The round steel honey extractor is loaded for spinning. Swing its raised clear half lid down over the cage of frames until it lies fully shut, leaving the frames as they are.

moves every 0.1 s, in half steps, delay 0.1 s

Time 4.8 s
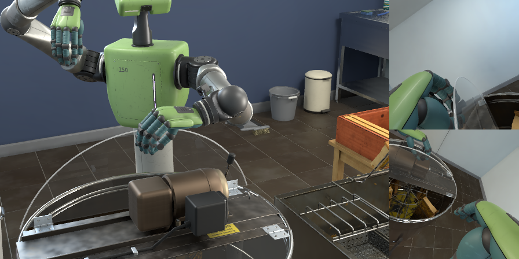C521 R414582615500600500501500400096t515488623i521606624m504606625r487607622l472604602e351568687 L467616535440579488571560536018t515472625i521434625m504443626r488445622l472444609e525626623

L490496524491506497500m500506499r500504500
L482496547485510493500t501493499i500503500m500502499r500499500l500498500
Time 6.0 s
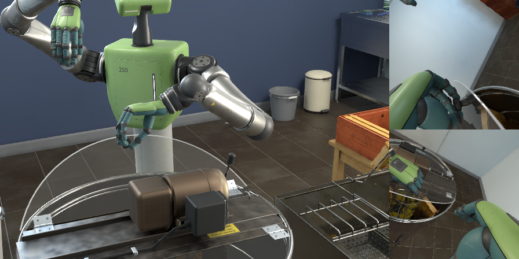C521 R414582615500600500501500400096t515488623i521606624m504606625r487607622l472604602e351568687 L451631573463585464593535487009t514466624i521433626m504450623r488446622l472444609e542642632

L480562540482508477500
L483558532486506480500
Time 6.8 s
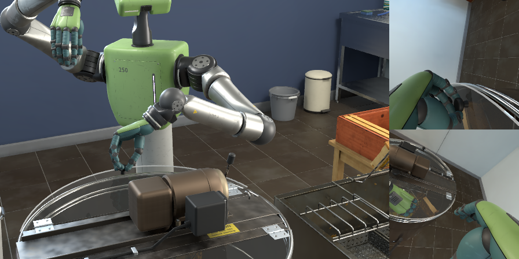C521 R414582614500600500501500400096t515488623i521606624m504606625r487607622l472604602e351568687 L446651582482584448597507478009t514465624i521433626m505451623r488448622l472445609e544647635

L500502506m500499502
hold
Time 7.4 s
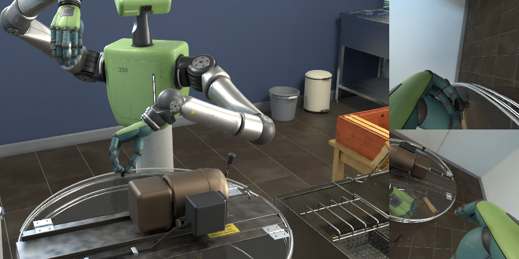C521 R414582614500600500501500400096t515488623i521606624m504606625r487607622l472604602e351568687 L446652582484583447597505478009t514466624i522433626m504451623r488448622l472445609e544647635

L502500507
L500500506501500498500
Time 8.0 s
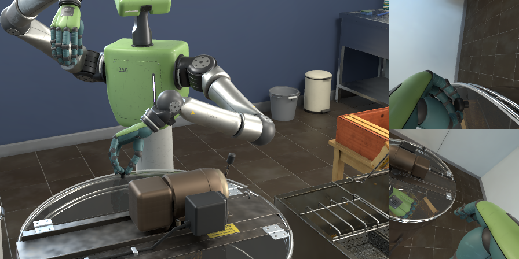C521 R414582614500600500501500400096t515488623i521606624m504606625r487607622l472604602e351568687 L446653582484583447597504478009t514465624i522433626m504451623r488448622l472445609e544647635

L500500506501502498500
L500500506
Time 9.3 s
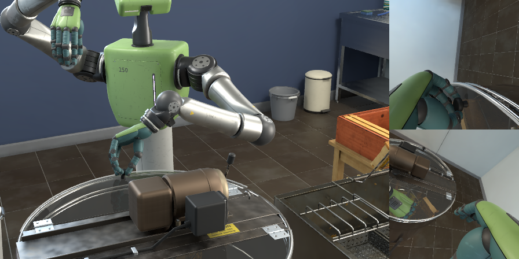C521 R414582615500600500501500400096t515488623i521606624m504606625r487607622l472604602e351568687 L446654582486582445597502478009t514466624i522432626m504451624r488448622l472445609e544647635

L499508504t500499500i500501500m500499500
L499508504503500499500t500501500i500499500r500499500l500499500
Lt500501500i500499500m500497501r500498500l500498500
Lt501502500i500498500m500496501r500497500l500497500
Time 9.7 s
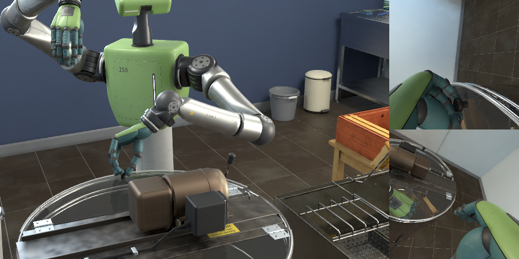C521 R414582615500600500501500400096t515488623i521606624m504606625r487607622l472604602e351568687 L446654582486582445598502478011t513467624i522431626m504451623r488446622l472444609e544647635

L499506504t501502500i500498500m500495501r500496500l500497500
L499504504t501508500i500493499m500489501r500489500l500491500
L499498504t501513500i500490499m499474502r500484500l500485500
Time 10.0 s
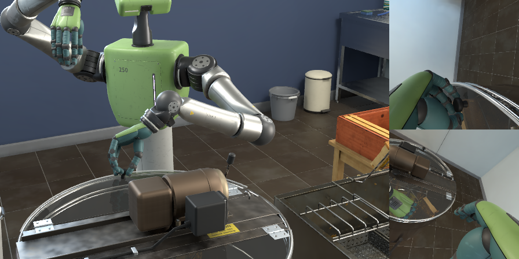C521 R414582615500600500501500400096t515488623i521606624m504606625r487607622l472604602e351568687 L446654582486582445598502478014t514469624i522429626m504450623r488444622l472441609e544647635

L499482504t501517500i499486499m499465501r500480500l500479500
L499462502t501518501i499485500m501463499r500480500l499480500
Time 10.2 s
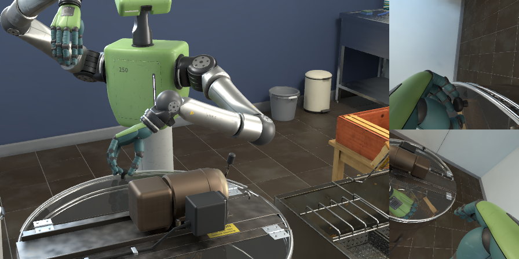C521 R414582615500600500501500400096t515488623i521606624m504606625r487607622l472604602e351568687 L446654583486583446597502478034t514477624i522422626m503434624r488432622l472431609e544647635

L508434496t500514501i499488500m501482500l501483500e494464485
L516414495t500508500i500495500m501496501r500490500
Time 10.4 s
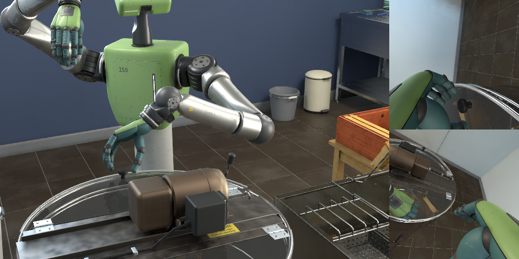C521 R414582615500600500501500400096t515488623i521606624m504606625r487607622l472604602e351568687 L446649583486583446597502478062t515489624i521412626m504411623r488419622l471417610e543643633

L532408492i500501500m500504502
L548412489i500503500
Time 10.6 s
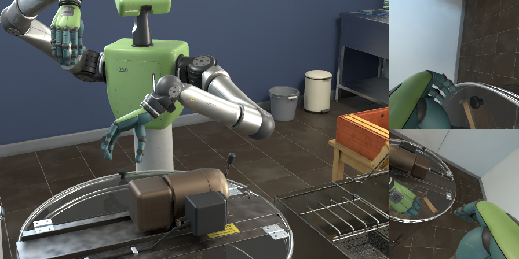C521 R414582615500600500501500400096t515488623i521606624m504606625r487607622l472604602e351568687 L448638582486583446597502478069t515493624i521409626m504410625r487414622l472410609e543638632

L560426485i500503500
L560444485
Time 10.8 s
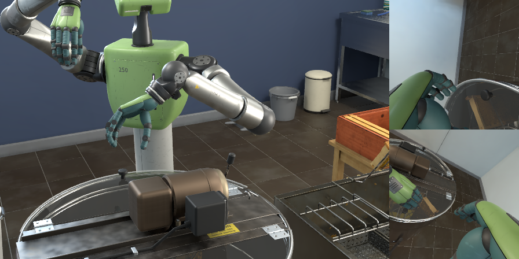C521 R414582615500600500501500400096t515488623i521606624m504606625r487607622l472604602e351568687 L454629581486583446597502478067t515494624i521411626m504412625r487413622l473410609e545635632

L539468490
hold
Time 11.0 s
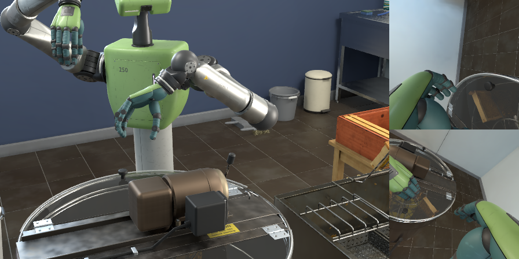C521 R414582615500600500501500400096t515488623i521606624m504606625r487607622l472604602e351568687 L460624579486583446598502478066t515494624i521412626m504412625r487413622l473410609e547633633

hold
hold
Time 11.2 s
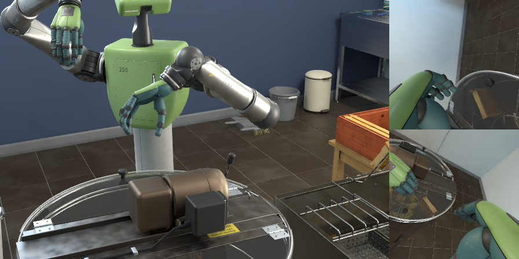C521 R414582615500600500501500400096t515488623i521606624m504606625r487607622l472604602e351568687 L461624579486583446597502478066t515494624i521413626m504412625r487413622l473410609e547633633

hold
hold
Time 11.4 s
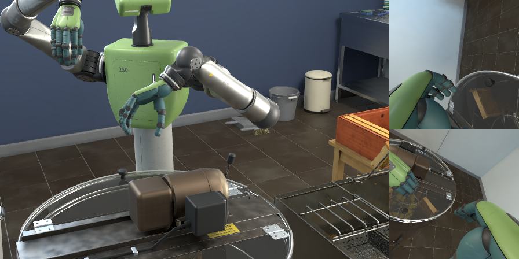C521 R414582615500600500501500400096t515488623i521606624m504606625r487607622l472604602e351568687 L461624579486583446598502478066t515494624i521413626m504412625r487413622l473410609e547633633

hold
hold
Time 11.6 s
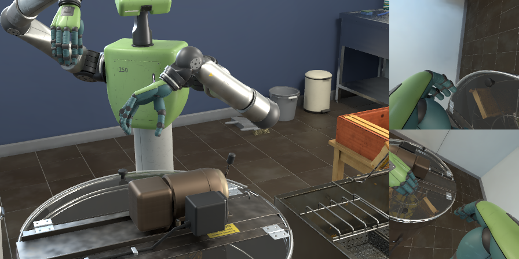C521 R414582615500600500501500400096t515488623i521606624m504606625r487607622l472604602e351568687 L461624579486583446598502478066t515494624i521413626m504412625r487413622l473410609e547633633

hold
hold
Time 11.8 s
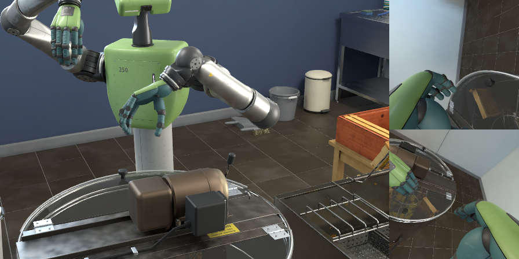C521 R414582615500600500501500400096t515488623i521606624m504606625r487607622l472604602e351568687 L461624579486583446598502478066t515494624i521413626m504412625r487413622l473410609e547633633

done
